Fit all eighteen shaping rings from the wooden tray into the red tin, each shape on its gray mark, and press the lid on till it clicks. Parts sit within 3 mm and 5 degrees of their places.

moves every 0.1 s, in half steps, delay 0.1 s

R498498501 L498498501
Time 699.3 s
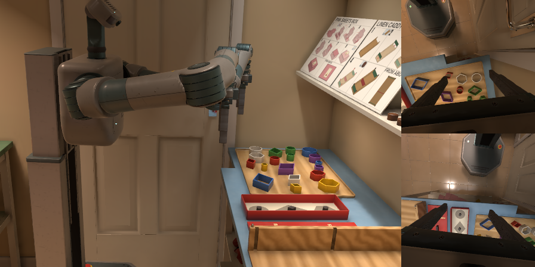C518 R523609590500600500503500600128e502549509 L550617717500600500502500600128e516584647

B500500498
B499501492
B498502483
B498502475
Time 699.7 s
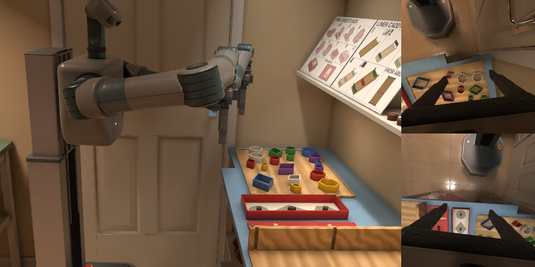C518 R522609589500600500504500600128e500549508 L551617715500600500504500600128e516584646

B498502467
B497503459
B496505452
B495505446
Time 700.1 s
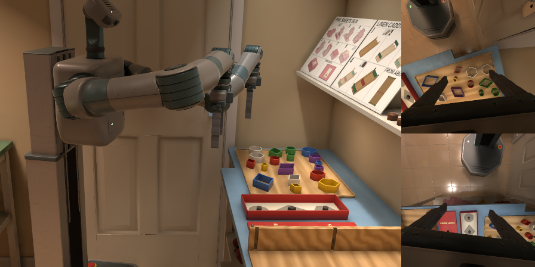C518 R516609576500600500515500599128e488549499 L559617698500600500515500599128e517584635

B495505440
L496498501 B494506434
B494507429
B494507425
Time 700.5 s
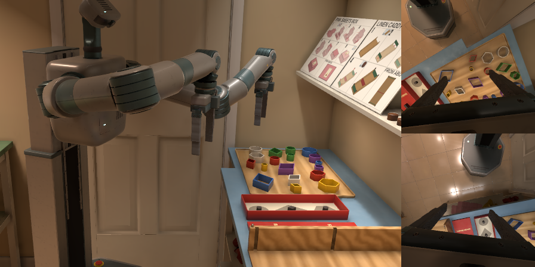C518 R503609557500600500533500594128e462549487 L569617669500600500533500594128e515584616

B494507422
B493507420
B493507418
B493507417
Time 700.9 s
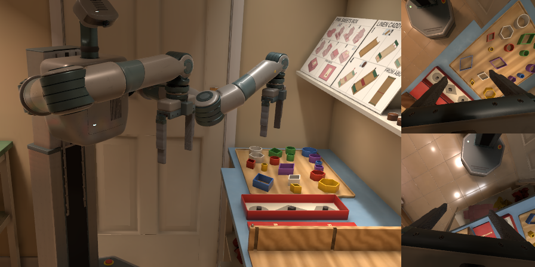C518 R482609537500600500555500584128e426549479 L572617630500600500555500584128e508584592

B493508418
B493508419
B494507421
B494507424
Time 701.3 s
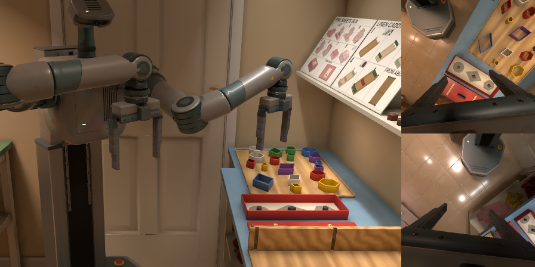C518 R455609522500600500574500567128e387549479 L566617590500600500574500567128e494584568

B494507427
B494506431
B495505437
B495505443
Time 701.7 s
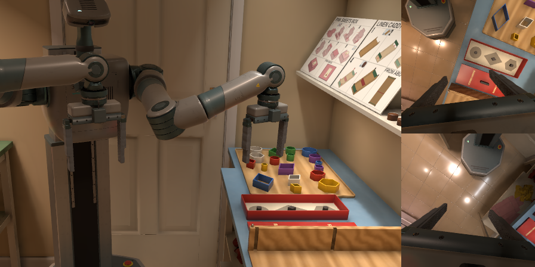C518 R430609514500600500587500550128e353549488 L552617557500600500587500550128e477584551

B496505449
B497504456
B497503464
B497502472
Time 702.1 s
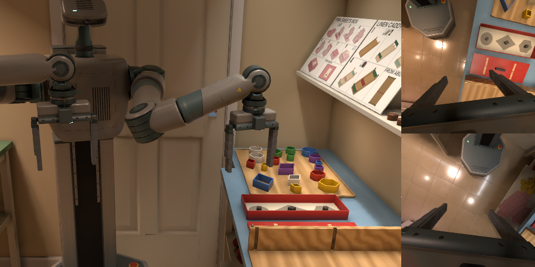C518 R412609512500600500593500537128e330549499 L539617536500600500593500537128e463584541

B498502480
B499501488
hold
hold
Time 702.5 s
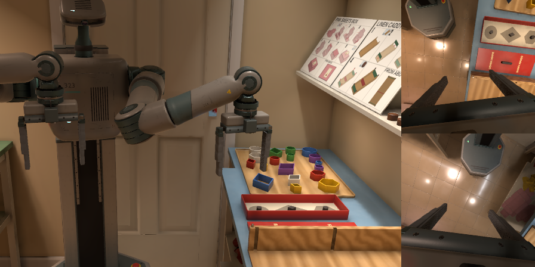C518 R405609512500600500595500532128e322549504 L534617530500600500595500532128e457584538

hold
hold
L502500514500498500460
L507506527500496500460e497488499
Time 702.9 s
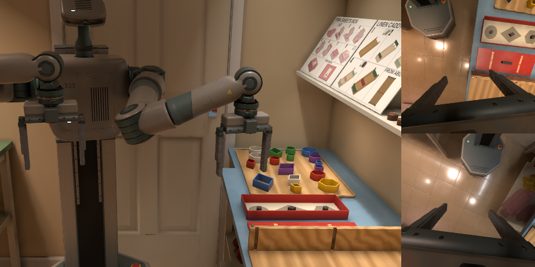C518 R405609512500600500595500532128e321549504 L534617530500600500595500532128e457584538

L518516559500492500460e499476498
L527526588500488500460e497456497
L534534615500486500460e512462498
L536538627500484500485e527482499
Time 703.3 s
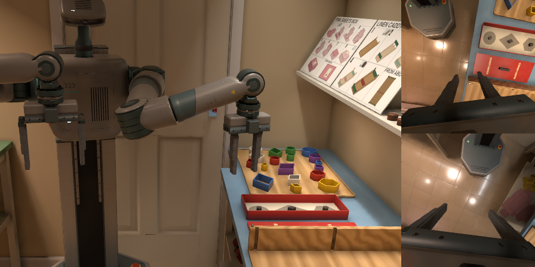C518 R406609512500600500595500532128e322549504 L537620540500600500593500537047e457580537

L538540635502482499500
L541542636502482499500e558506504
L541542636502482499500e565494506
L541540636502482499500e572498508
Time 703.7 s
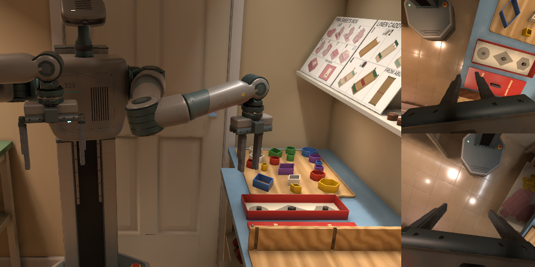C518 R406609512500600500595500532128e322549504 L543627562500600499589500546043e463578538

L539540637502480499500
L538540635502480499500
L538540635502482499500
L538540635500482500500
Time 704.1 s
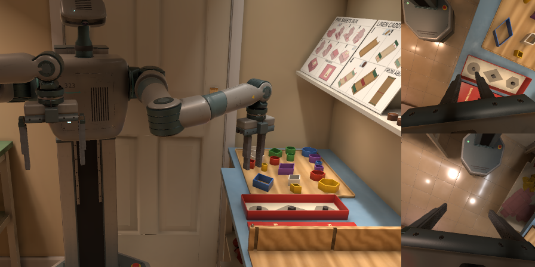C518 R406609512500600500595500532128e321549504 L550634584500600500583500555043e477579540

L538542635500482500500
L538540635500482500500
L538540635502482499500
L538540635502482499500
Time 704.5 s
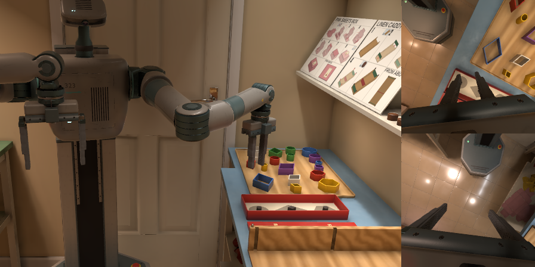C518 R406609512500600500595500532128e321549504 L557642607500600499577501564043e496584546

L538540633502482499500
L538540633502482499500
L538538633500482500500
L538538633500482500500
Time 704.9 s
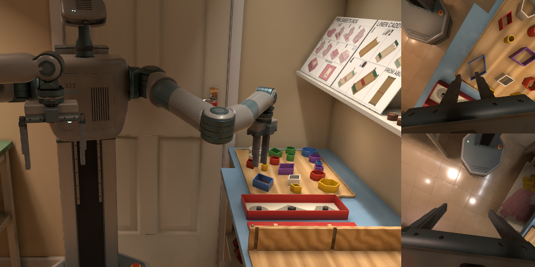C518 R406609512500600500595500532128e322549504 L563649629499600500570501572043e516589557

L538538635501482497500
L538540635501482497500
L536540634501482497500
L535538632499482498500e575528606
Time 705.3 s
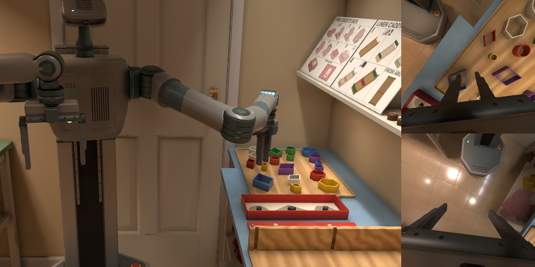C518 R406609512500600500595500532128e322549504 L570656652499600500562501579043e533593574

L534534622502482499500
L529528606502484499500
L521520575
L511512547501494497500
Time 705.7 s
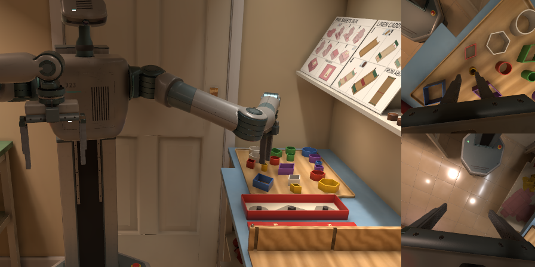C518 R406609513500600500595500532128e321549504 L576662671499600500554501584043e545597592

L503504522
hold
hold
L499498503
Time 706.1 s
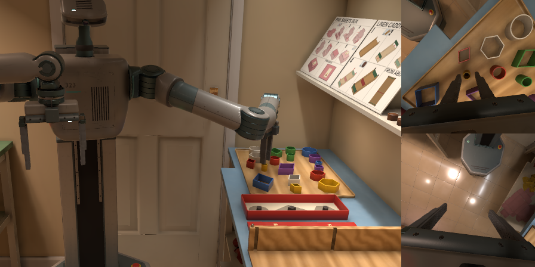C518 R406609512500600500595500532128e321549504 L577664675500600500552500585043e548597597

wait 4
L496494501
hold
hold
hold
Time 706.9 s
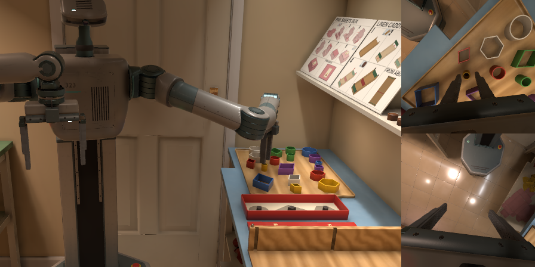C518 R406609512500600500595500532128e322549504 L577663676500600500552500585043e548597597

hold
L497502497498500501500
L496506493
L496522493
L497534497
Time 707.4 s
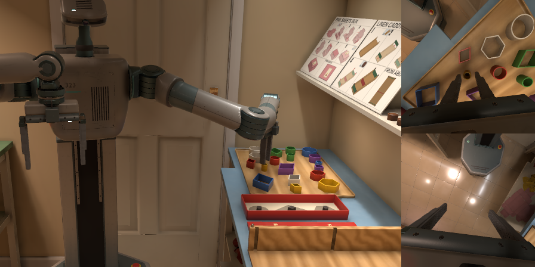C518 R406609512500600500595500532128e322549504 L577664675500600500552501585043e548597596

L497536499
L498530501
L498516501
hold
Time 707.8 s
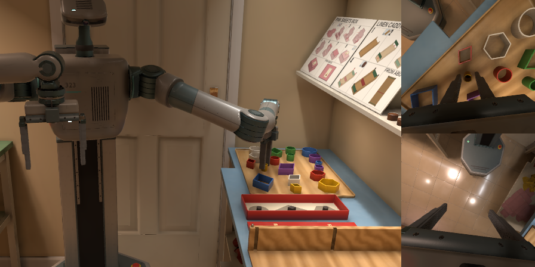C518 R406609512500600500595500532128e321549504 L577670675500600499552501585043e547599596

hold
L498498501500500500479
hold
hold
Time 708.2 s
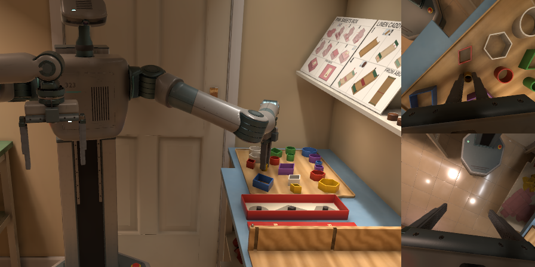C518 R406609512500600500595500532128e321549504 L577671674500600500552501585027e547600596

hold
L499498503500500500493
hold
L496498501500500500504
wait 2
L498498501
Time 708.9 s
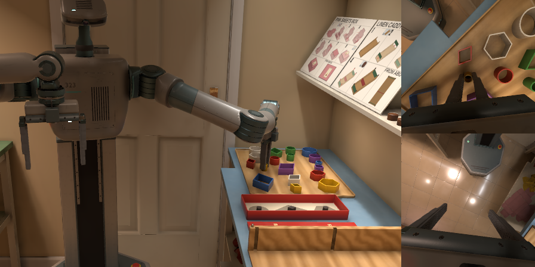C518 R406609512500600500595500532128e322549504 L577671674499600500552501585027e547600596

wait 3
L498486501
L498470501
L498450501e499488492
L496440495
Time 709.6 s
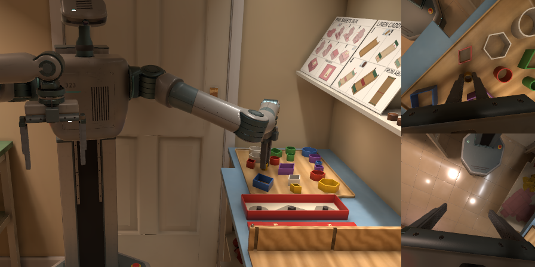C518 R406609512500600500595500532128e322549504 L577669674499600500552501585027e547599596

L491448473
L486466446
L480484414
L476492390
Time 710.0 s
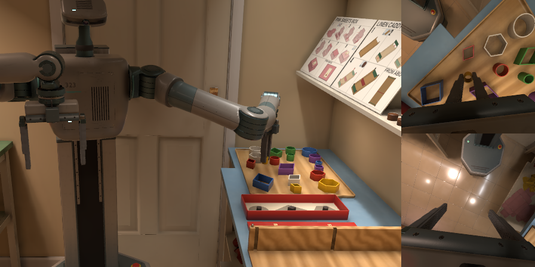C518 R406609513500600500595500532128e321549504 L576661671500600500552500585027e546596592

L474496376
L472496370e414494394
L471498368e410494399
L469498369e405492405
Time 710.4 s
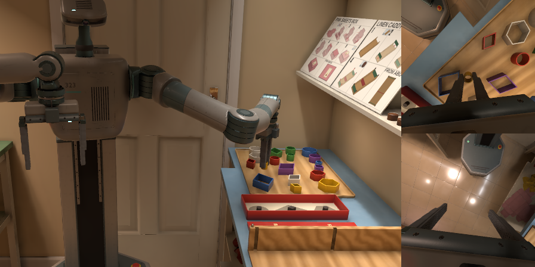C518 R406609512500600500595500532128e322549504 L572660651500600500552500585027e534595576

L470496371e403488412
L472496370e402484419
L471496368e397488424
L471498368e398488433
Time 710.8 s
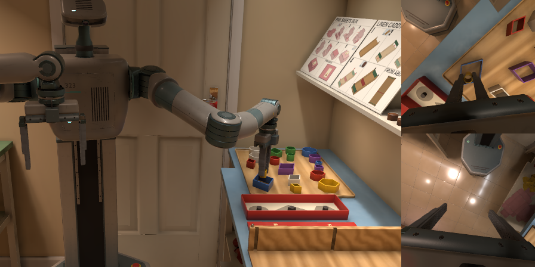C518 R406609512500600500595500532128e322549504 L568660628500600500552500585027e518593560

L469498369e395488438
L472498370e400480445
L472498370e402482452
L473500372
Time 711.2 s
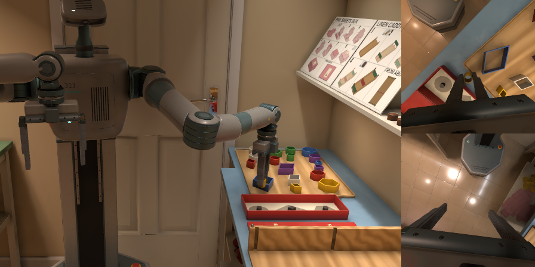C518 R406609512500600500595500532128e322549504 L563660606499600500552500585027e501591549

L474502384498500501500
L477502400
L484502432
L491500459
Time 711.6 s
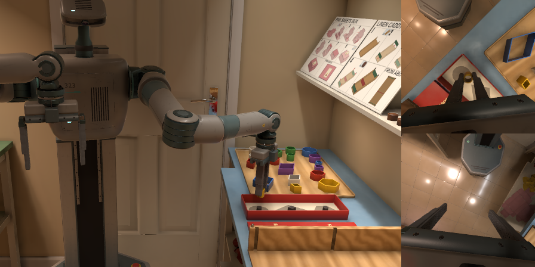C518 R406609512500600500595500532128e322549504 L559660586499600500552500585027e487588543

L496500482
hold
hold
L498498501
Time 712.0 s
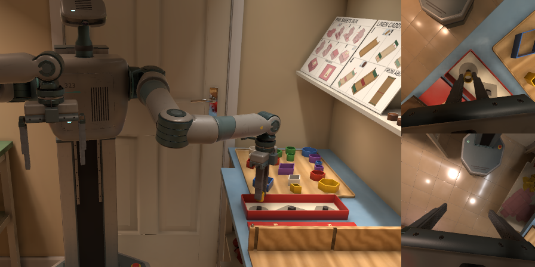C518 R406609512500600500595500532128e322549504 L558661580499600499552501585027e483588542

hold
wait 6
L499502504
L501510504
L501520504
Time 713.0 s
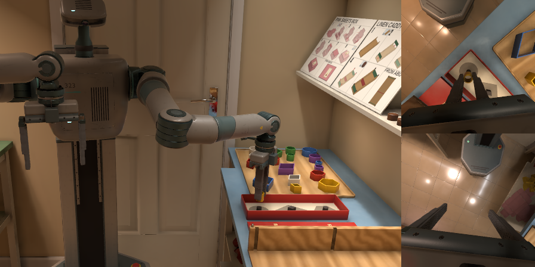C518 R406609512500600500595500532128e322549504 L558661580499600499552501585027e483588542

L501530502
L499538503
L499542503
L499536503
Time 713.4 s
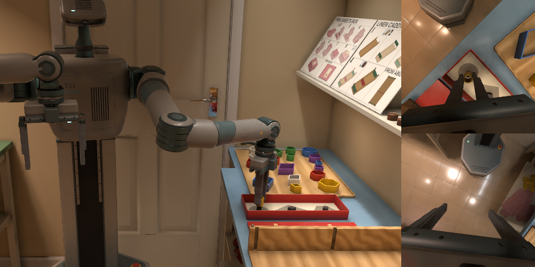C518 R406609512500600500595500532128e322549504 L558666580499600499552501585027e483591543

L499526503
L499514503
hold
hold
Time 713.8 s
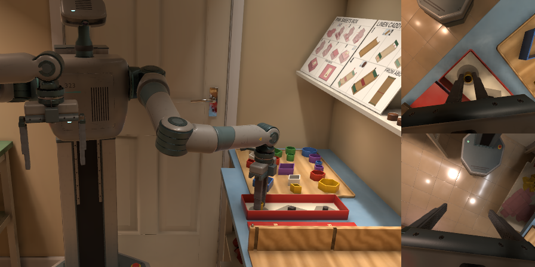C518 R406609512500600500595500532128e322549504 L558671580499600499552501585027e483594543

hold
L500500500500500500510
L500500500500500500507
hold
hold
